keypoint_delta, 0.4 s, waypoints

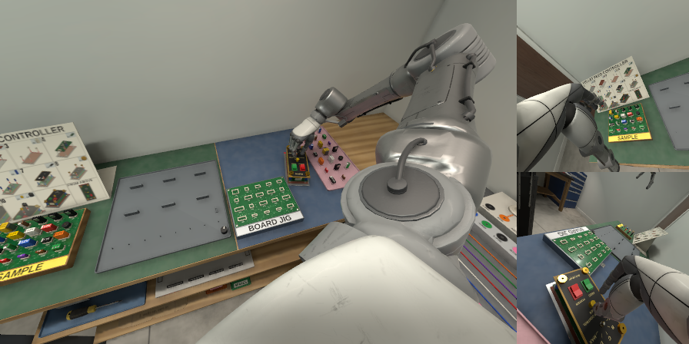R 171 545 589, -4 100 -2, -90 -4 -44, 10, tips 15 32 135, 16 69 136, 7 47 80, -11 43 71. L -599 225 109, 0 100 0, 63 0 -77, 104, tips 9 10 133, 25 -112 135, 6 -113 135, -11 -113 131. Base. Head -39 48. Camera 643, 0 75 66, 100 0 0

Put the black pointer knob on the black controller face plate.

R490500490504500502496500498t500498499i500502499m500500500r500500500 L500500501499500500499500500 B500500500 E501500
